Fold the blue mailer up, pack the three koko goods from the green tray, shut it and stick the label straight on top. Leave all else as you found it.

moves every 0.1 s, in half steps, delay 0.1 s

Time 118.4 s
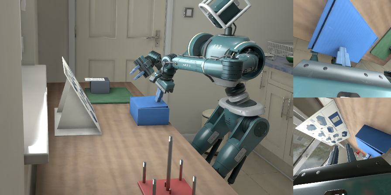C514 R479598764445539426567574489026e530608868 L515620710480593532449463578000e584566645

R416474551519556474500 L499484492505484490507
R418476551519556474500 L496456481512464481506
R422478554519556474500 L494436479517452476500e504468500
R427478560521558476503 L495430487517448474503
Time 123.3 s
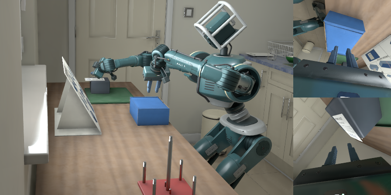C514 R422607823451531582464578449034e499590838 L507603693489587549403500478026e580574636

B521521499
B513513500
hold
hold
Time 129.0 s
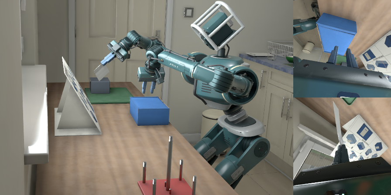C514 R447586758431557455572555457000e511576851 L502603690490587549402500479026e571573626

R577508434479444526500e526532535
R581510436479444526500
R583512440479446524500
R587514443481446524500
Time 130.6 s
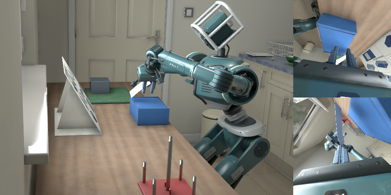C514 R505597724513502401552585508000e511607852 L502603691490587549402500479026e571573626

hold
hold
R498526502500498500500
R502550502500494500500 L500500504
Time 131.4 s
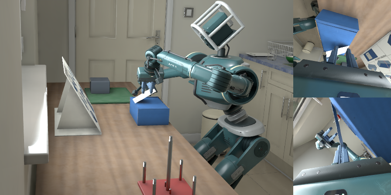C514 R510607724519500402549587509000e514617851 L501605696490587549402500479026e568573628

R520542504502498500500 L487524569e463494528
R516538502 L487526567e463494530
R510526501 L487528565e463498530
L487534561
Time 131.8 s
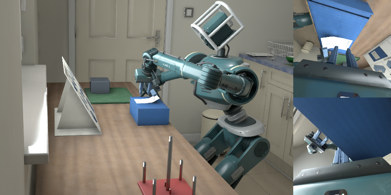C514 R514616725520500402548587509000e518621853 L499610712490587549402500479026e558572635

L490540541
L494546521
L497538506
L500526502
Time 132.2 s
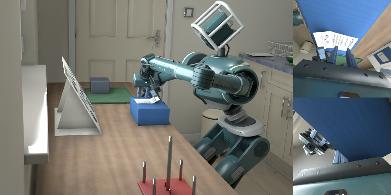C514 R514616725520501402548587510000e518621853 L497619719490587549402500479026e554575637

L500512500
hold
hold
hold
R504502500498500498513
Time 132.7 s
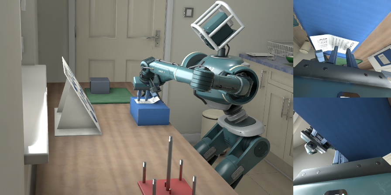C514 R514616725520501402548587511000e518620853 L497620719489586549402500479026e554576637

R504496500
R504492500
R508498501498500498507
R512498501
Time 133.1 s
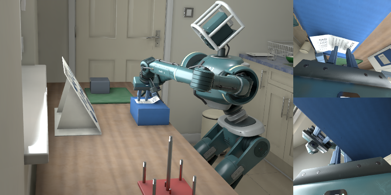C514 R513615725519501402548587510012e517620853 L497620719489586550402500479026e554576637

R516500504
R522498504
R530494505
R536488506 L500508500
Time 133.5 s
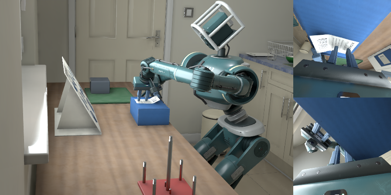C514 R517614726520501402548587510015e518618854 L497620719489586549402500479026e554576637

R533478510 L502504500
R528462523 L508490501
R516450540500500500503 L518476504
R502452557 L529470507
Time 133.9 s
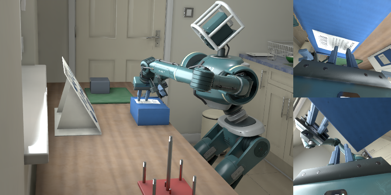C514 R523608729519500402549587510015e521612859 L498619719490587549402500479026e555575637

R489466565 L539480508
R478480570e561434551 L545494509e520486486
R475488566 L543504509e517488490
R479492542498498500500 L535514508
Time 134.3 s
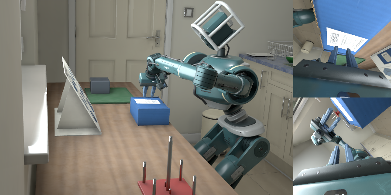C514 R521602741519501402549587510018e531603868 L505615721490587549402500479026e558572635

R490496515498498500503 L524522505
L512524503
R500500500 L506524501
L502516500
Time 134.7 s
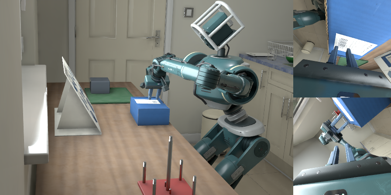C514 R519601746520500402549587510021e535595870 L510619722490587549402500479026e560573634

L500508500
hold
hold
L502468496
L505434488500500500504
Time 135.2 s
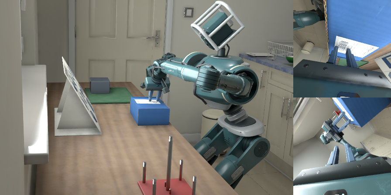C514 R519601746520500402549587510021e535595870 L511621722489586549402500479026e560574633

L514422467
L524438446500502500505
L528450429
L526456424500500498503e560498466
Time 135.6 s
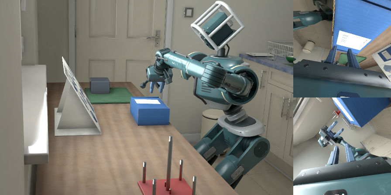C514 R519601746520500402549587510021e535595870 L514606714489586549402500479034e569570628

L523462420e559500470
L519464418500500500503e557506472
L517468415e553508475
L517474419
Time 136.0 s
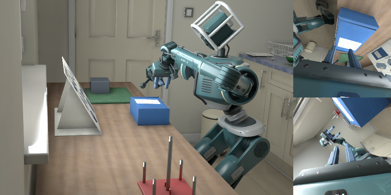C514 R519601746520500402549587510021e535595870 L518599700489586549402500479040e578571623

L511486449
hold
hold
hold
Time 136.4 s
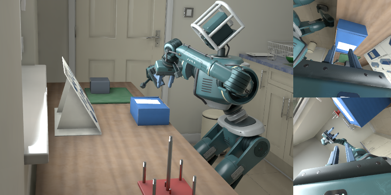C514 R519601746520500402549587510021e535595870 L520595688489586549402500479040e585572620

L500500500
hold
hold
hold
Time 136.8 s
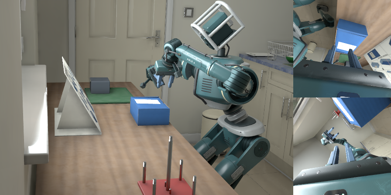C514 R519601746520500402549587510021e535595870 L520595688489586549402500479040e585572620

hold
hold
hold
hold
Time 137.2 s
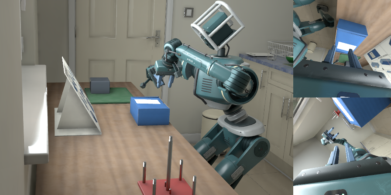C514 R519601746520500402549587510021e535595870 L520595688489586549402500479040e585572620

done
